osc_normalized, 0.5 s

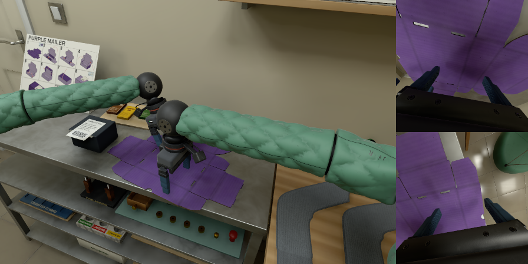R 693 73 52, 4 -1 -100, -99 14 -4, 101. L 843 157 54, -6 -42 -90, 99 -14 0, 101. Base. Camera 242 -136 563, 78 26 -57, 35 -94 5

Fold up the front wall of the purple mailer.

[0.002, 0.001, -0.002, 0.000, 0.000, 0.000, -0.84, 0.004, -0.002, -0.197, 0.016, -0.007, 0.000, -0.84, 0.000, 0.000, 0.000]
